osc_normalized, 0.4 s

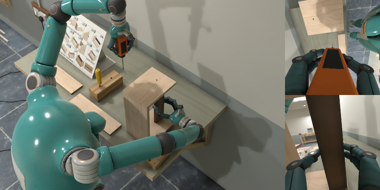R 511 33 150, -26 97 3, 96 26 -10, 53, tips 0 -37 145, 12 33 146, -12 35 146. L 376 137 499, 1 1 -100, -99 -11 -1, 35, tips 0 26 145, 12 -26 146, -12 -26 146. Base. Camera -128 -983 1605, 31 58 -76, 87 -50 -3

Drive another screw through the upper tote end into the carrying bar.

[-0.019, 0.062, 0.000, 0.000, 0.000, 0.000, 0.39, 0.000, 0.000, 0.000, 0.000, 0.000, 0.000, 0.000, 0.000, 0.000, 0.000, 0.000, 0.000, 0.000, 0.000, 0.000, 0.68, 0.000, 0.000, 0.000, 0.000, 0.000, 0.000, 0.000, 0.000, 0.000, 0.016, -0.060, 0.006]
